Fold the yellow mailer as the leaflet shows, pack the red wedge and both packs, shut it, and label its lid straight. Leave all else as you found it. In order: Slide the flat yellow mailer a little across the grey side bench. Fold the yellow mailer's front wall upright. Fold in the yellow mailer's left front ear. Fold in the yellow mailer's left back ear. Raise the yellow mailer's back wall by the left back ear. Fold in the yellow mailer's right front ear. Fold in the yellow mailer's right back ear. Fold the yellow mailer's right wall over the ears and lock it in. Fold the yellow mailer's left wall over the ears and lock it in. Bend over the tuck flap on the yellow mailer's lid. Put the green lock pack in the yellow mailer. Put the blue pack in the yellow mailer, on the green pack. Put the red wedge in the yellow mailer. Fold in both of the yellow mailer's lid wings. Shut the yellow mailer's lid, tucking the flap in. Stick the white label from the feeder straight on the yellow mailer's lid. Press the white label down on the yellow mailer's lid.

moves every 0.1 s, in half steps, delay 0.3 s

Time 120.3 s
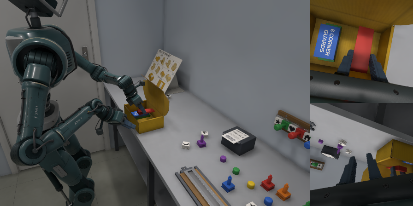C526 R473639472568566530434540563024e399609390 L484649527542588520544500410035e413606573

L500544500
L500536500
L500528500500500500512
L500516500
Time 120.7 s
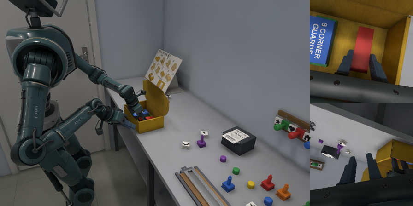C526 R473639472568566530434540563024e399609390 L485662528542588520543500410035e410609571

hold
hold
hold
hold
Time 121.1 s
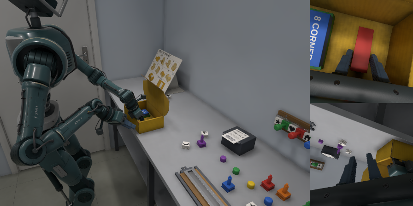C526 R473639472568566530434540563024e399609390 L485668528542588520543500410044e410610569

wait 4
R522496515495492511522 L500472502
R545490532491484521500 L500442500e503492510
R565480548490476528500 L500416500
R568472557492468531500 L494404499
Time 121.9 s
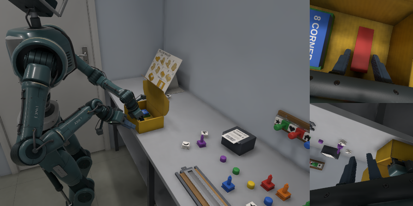C526 R473640472568567530433539563025e399609390 L485667528542588520543500410047e409610569

R569458563498460531500 L484394504494498499500
R566448566504456528500 L476394513486496498500
R559440565511454525500 L460400534473492496500
R555434563517454520500e583476561 L448402549461488493500
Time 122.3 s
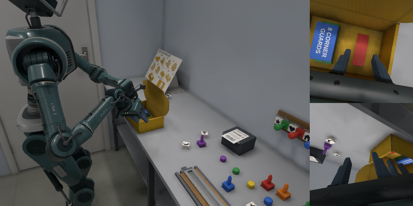C526 R486635483546581537415528546046e422610397 L484649528543588520543499410047e411608572

R544440553516458514500e564480556 L441406558455486492500
R532452540513466508500 L438404561453484492500
R517472520508482503500 L438406561453482494500
R505490507 L438410561449478497500e424506553
